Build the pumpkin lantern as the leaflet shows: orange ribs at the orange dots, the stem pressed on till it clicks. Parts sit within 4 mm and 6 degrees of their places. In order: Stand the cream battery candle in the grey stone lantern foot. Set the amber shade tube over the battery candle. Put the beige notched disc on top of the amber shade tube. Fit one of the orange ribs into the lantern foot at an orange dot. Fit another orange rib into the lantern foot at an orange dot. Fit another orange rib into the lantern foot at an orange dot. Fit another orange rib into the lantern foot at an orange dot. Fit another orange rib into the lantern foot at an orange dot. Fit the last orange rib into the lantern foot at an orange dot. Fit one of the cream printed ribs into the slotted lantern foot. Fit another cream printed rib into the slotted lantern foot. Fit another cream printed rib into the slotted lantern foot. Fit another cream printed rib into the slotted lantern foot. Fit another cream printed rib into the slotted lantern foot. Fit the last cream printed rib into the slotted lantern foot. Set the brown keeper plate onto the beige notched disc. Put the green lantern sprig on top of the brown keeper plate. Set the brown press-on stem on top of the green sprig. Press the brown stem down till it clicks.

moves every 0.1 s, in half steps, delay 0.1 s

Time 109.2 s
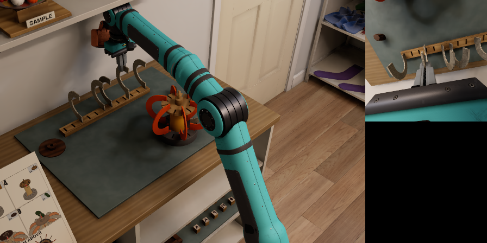C541 R458754613501600499429500429003

R601494423
R604492420500502500500
R604490420
R598488426
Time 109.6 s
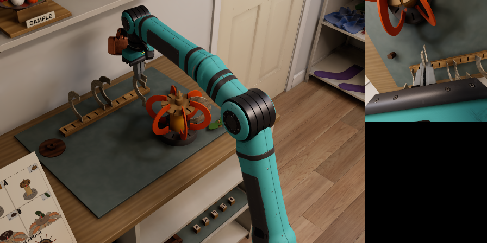C541 R476753599501600499429500430003

R588490432
R573494442
R559500454
R543500467
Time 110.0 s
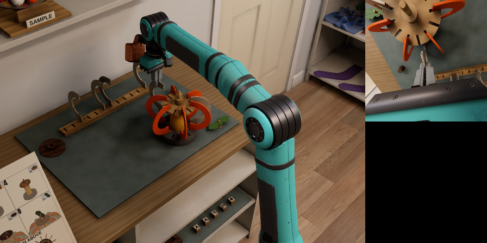C541 R490753589501600499429500430003

R529500478
R515500487
hold
hold
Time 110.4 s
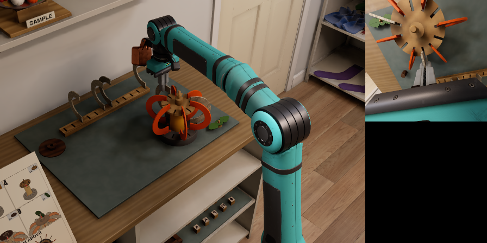C541 R494753586501600499429500430003

hold
R501500499
R501502499500502500500
R501506499
R501508499
R501512499
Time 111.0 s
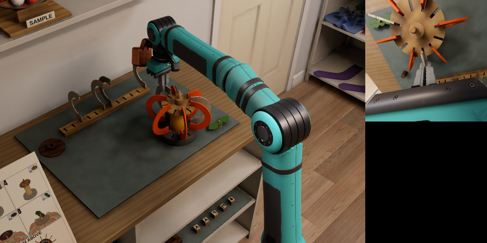C541 R494754586501600499428500431003

R501516499
R500514497
R500510497
R501504499
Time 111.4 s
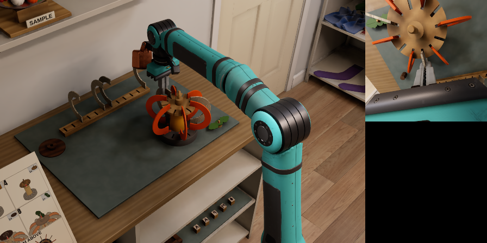C541 R494757586502600499428500431003

R501502499
hold
hold
hold
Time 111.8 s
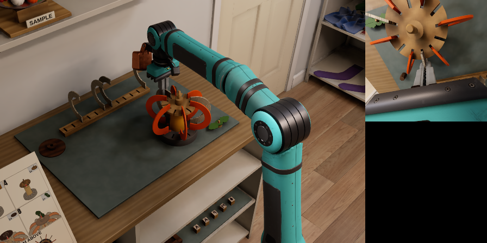C541 R494758586501600499428500431003

R501500499
R501502499
hold
R501500499500500500515
hold
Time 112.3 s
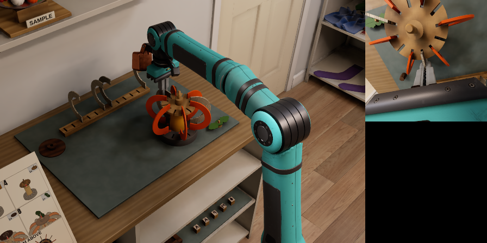C541 R494758586501600499428500431003

hold
hold
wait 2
R500484500
R496472504
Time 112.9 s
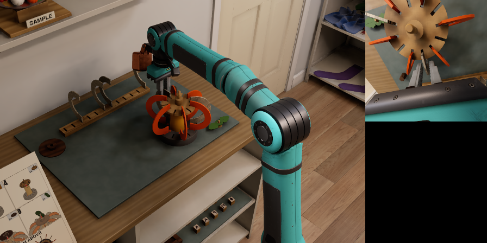C541 R494758586502600498428500431018

R489464514
R481466532
R473476563
R467488593
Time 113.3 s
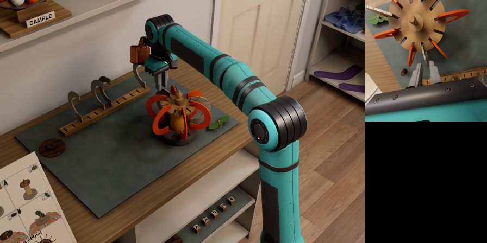C541 R491752592501600499428500431018

R463502620
R465510632499500499500
R463512635499498499500
R457510627499498499500
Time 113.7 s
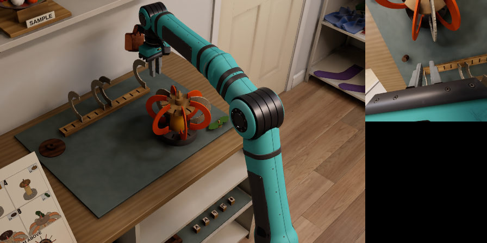C541 R484753614502600497428500430018

R446514606499498499500
R443522586
R444528565
R450530552
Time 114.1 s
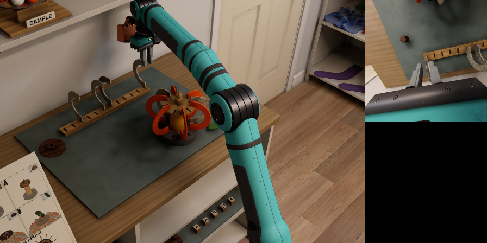C541 R474757632503600496429499430018

R463524536
R475518523
R488508510
R496502502500498500482
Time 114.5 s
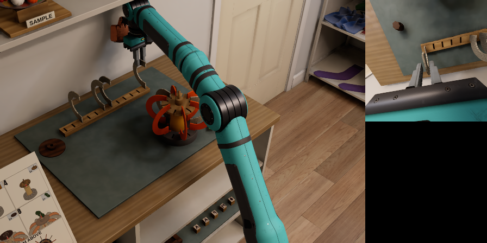C541 R469761637503600497429500430018

hold
hold
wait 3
R503492497503500503500
R506486494504500504500
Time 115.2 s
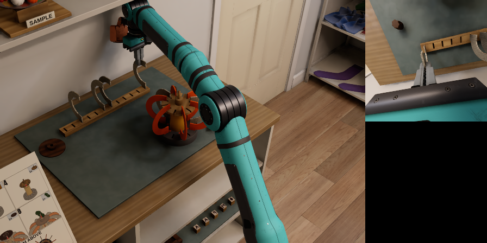C541 R469762637503600497429500429003

R504470493
R504458493
R508458491501506501500
R521470484500512500500
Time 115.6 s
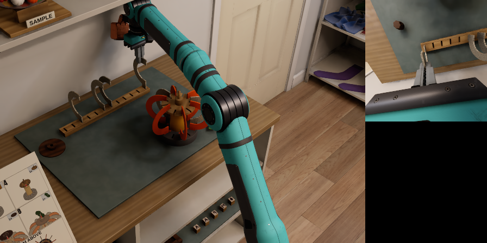C541 R469757636501600498429500429003

R542482468501522501500
R562492454503532500500
R578496443503540500500
R588496436502546501500
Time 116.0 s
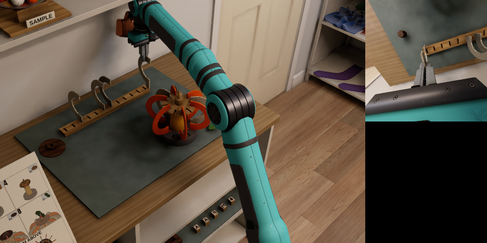C541 R477754631500600499419500441003

R591496434502548501500
R592494428502550501500
R591490426501552498500
R586488422500552500500
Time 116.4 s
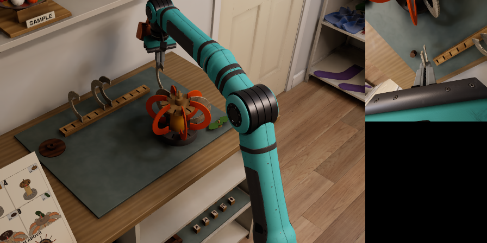C541 R493754619499600500405500468003

R577488416498554499500
R565490413498552500500
R550494417498548498500
R538496425498542498500
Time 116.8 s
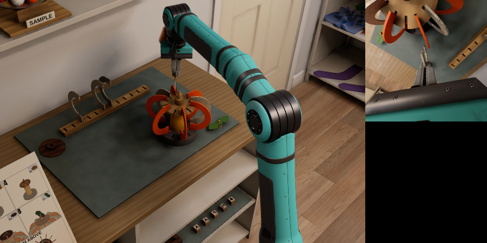C541 R507752604499600500400499501003

R529500437496536500500
R524502447496530500500
R518502460498522500500
R512502471500514500500
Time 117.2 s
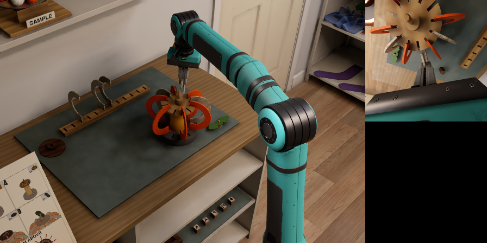C541 R512753594499600498403500523003

R506498484
hold
hold
R499500496
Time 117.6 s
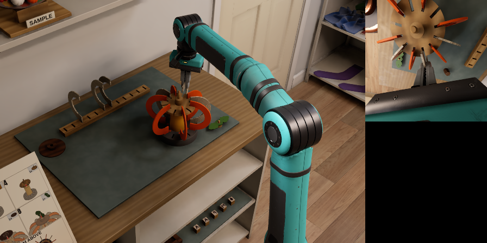C541 R513753591499600498404500527003

R498502494500502500500
R501506496
R501508498
R501512498
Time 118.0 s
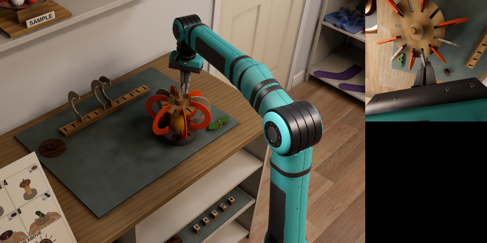C541 R513754591499600498404500528003

R501516498
R501516498
R501512498
hold
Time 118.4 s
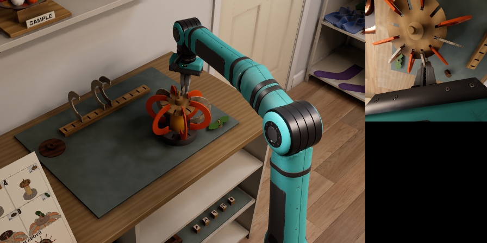C541 R513757591499600498404500528003

hold
hold
R501502498
R501504498
hold
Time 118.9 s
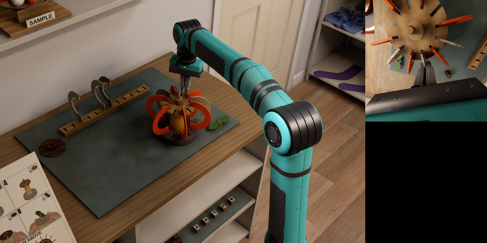C541 R513758591499600498404500528003

R501500498500500500515
hold
hold
hold
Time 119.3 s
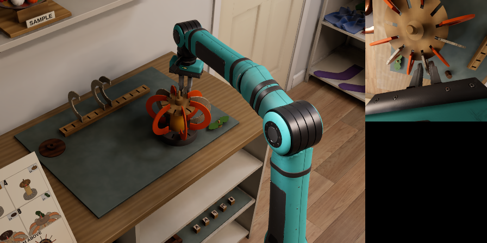C541 R513759590499600498404500528018

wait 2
R500482500500498500500
R500468500
R495456504502494499500
R488456508502490499500
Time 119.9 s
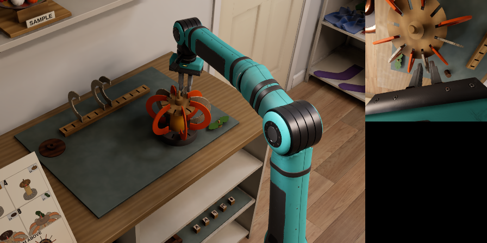C541 R513754591499600498404500527018

R471464515501482498500
R448476522502476499500
R418492529502468500500
R392502534502462500500
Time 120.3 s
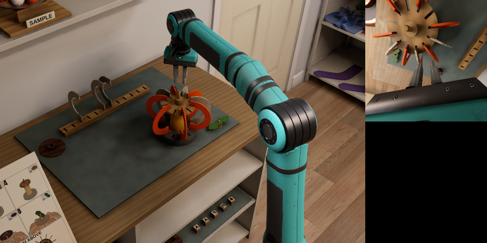C541 R505750595500600499401500513018

R376512539502458500500
R370516539502458500500
R372516538502458502500
R375514535502460502500
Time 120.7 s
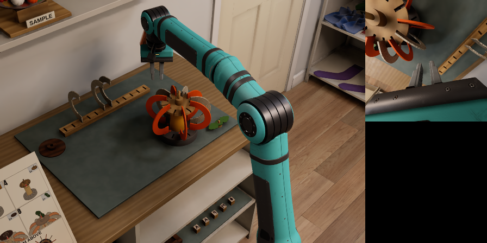C541 R482753602501600500401501486018

R376510536502460502500
R377506534502460502500
R375502532501458502500
R376498527501458503500
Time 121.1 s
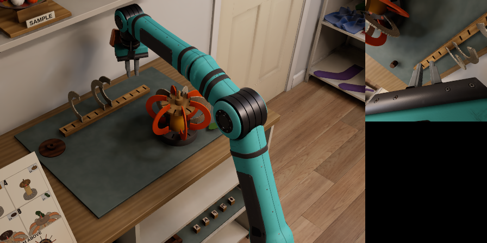C541 R459754609500600501408500462018

R389494516500462500500
R405494502498466499500
R433500489497470498500
R455510481496472499500
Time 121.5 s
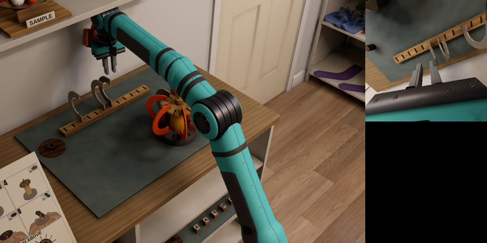C541 R441754610500600500419501442018

R480524480496476499500
R494534485495480496500
R502534488495484496500
R504526493497490497500
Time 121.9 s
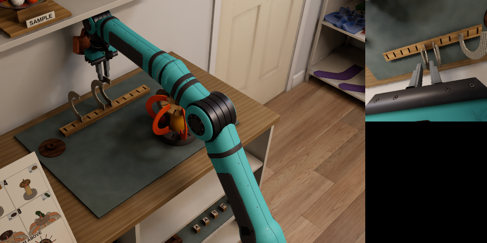C541 R438760607503600498427500431018

hold
R504502498500498500482
hold
hold
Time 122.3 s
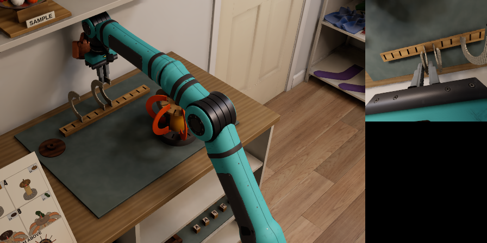C541 R438761607503600497429500429003

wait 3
R503494497503500503500
R504486496504500504500
R504470496
R507456496
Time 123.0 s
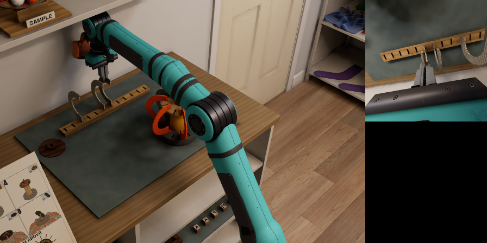C541 R438760607502600498429500429003

R513460490501506501500
R522470483501516501500
R540482467503530503500
R557492455503540503500
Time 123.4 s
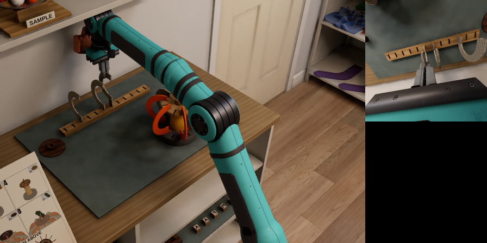C541 R441754605501600499425500434003

R573496441505552504500
R581496435505560504500
R584488434506564501500
R584478436504564500500
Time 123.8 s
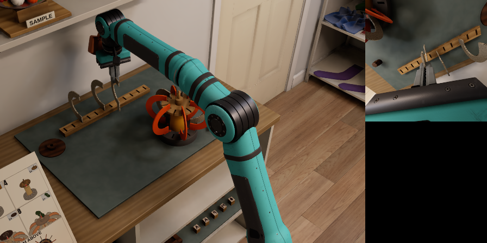C541 R453754594499600502408500462003

R577460441503564499500
R572442446500564500500
R568426450498566500500
R566416453496568500500
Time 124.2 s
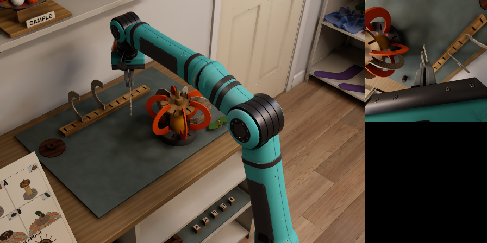C541 R467747584500600504400500501003

R568414454496568500500
R568416458496568501500
R574424460498568501500
R583432464499568498500
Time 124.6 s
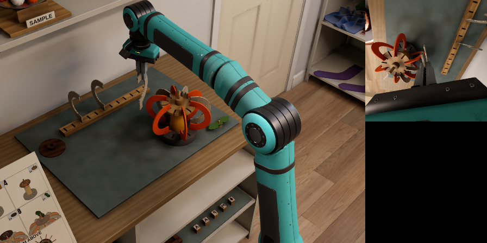C541 R479732576500600502410500543003

R592438464501568497500
R596442463502568496500
R599452462503568495500
R599460462503568494500
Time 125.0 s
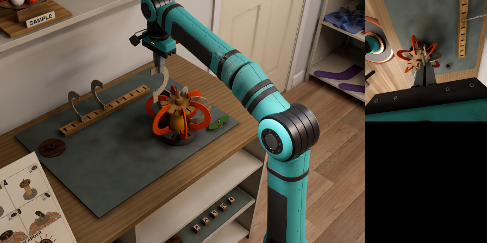C541 R495721570502600502436500577003

R601476459503568492500
R601490456502570492500
R591512452502568492500
R578532453502568494500
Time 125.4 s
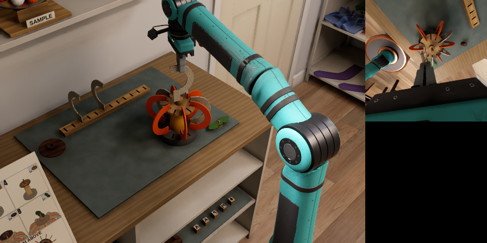C541 R513718563507600502475500597003

R557558456500566498500
R539576461500568500500
R525592470500568504500
R512598481501570506500
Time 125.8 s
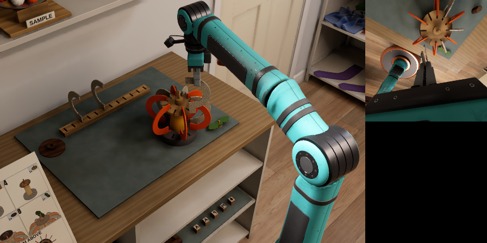C541 R523729555508600499517500599003

R501596496504568509500
R494586506506564511500
R489568514507556510500
R489552516508546509500
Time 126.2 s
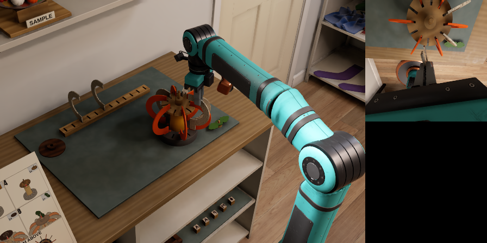C541 R523746555502600499556500583003

R491536514505532506500
R494522508504520505500
R496510504
R500502500501504501500
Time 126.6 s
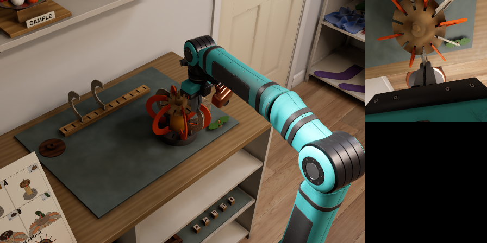C541 R521753557498600502571500571003

hold
hold
hold
R500500500
R499502501497502500500
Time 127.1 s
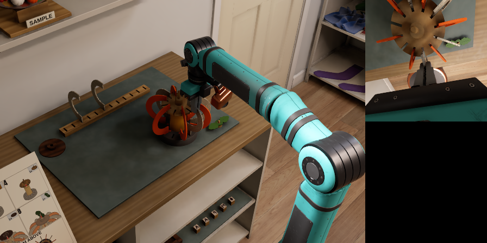C541 R521753557498600502572500570003

R499506501
R499508501
R501512499
R501516499
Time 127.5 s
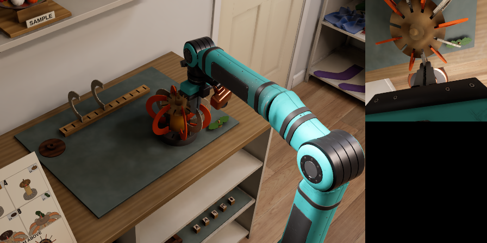C541 R521755558498600501572501569003

R501516499
R500512497
R500506497
hold
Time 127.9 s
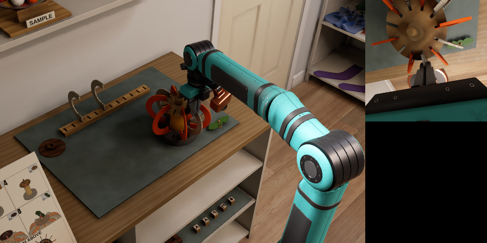C541 R521758558498600501572501569003

hold
hold
R501500499
R501502499
R501502499
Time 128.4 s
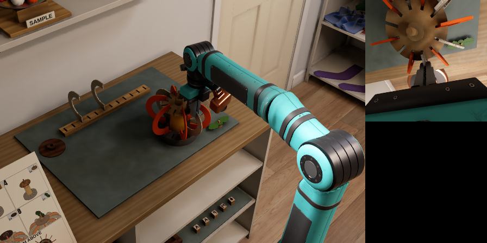C541 R521758558498600501572501569003

R501500499500500500515
hold
hold
hold
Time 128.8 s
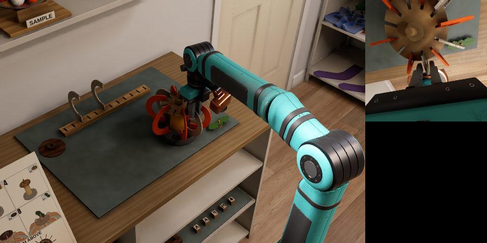C541 R521758558498600501572501569018

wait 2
R501484499501498499500
R500470500501496499500
R494458503501488499500
R485456507500480500500
R466460511500464500500
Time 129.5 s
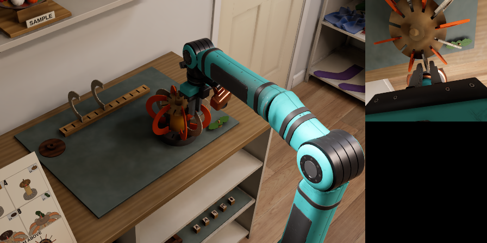C541 R521753559498600501569500572018

R449466512499450499500
R432476515499434498500
R419484517499422498500
R415494523500418500500
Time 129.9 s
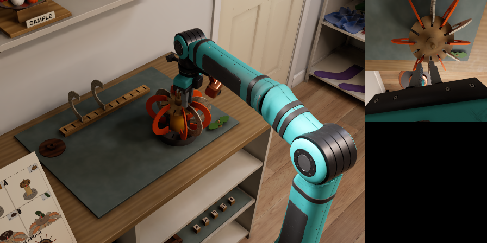C541 R511748561499600500542500591018

R414500527500416500500
R415506532500416500500
R417508537500416500500
R417508539500416500500
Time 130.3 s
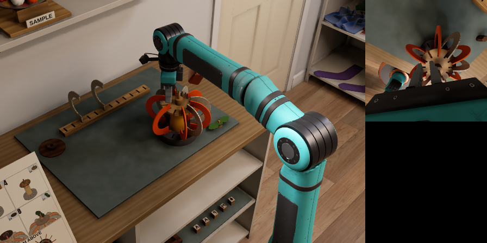C541 R495748567500600499490501599018

R416508539502414502500
R417508537501414503500
R417510536501412503500
R418510535500412500500
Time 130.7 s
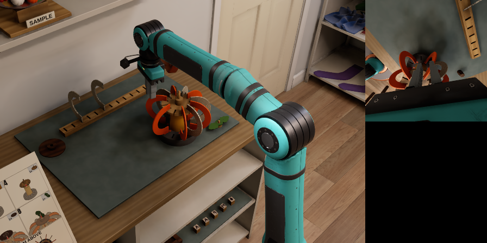C541 R480750574500600500440500580018

R416510536500412500500
R416510534500414500500
R417512533499414503500
R418512532499412503500
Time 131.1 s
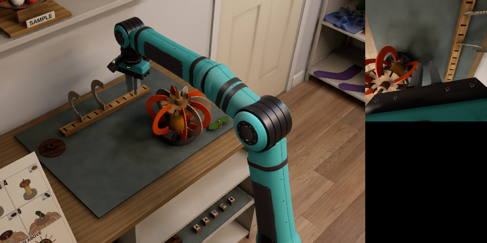C541 R464752581501600499407501537018

R420510532499412503500
R420506532496412501500
R423500535496412500500
R427494541496418500500
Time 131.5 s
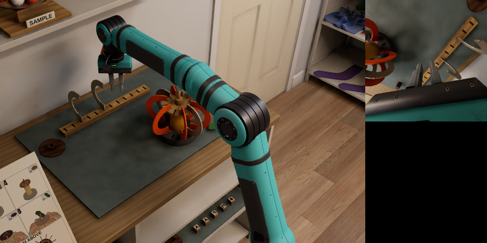C541 R449754587501600498402501482018

R437490547498428501500
R450500547497442501500
R459512544497456501500
R467528538500468500500
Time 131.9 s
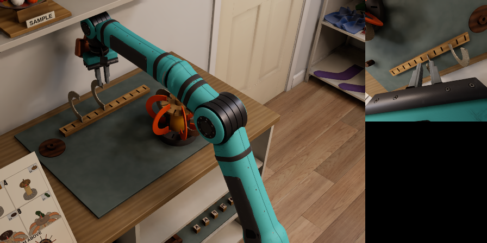C541 R438754595502600497418500442018

R472536532500474500500
R480532522500482500500
R487524515500488500500
hold
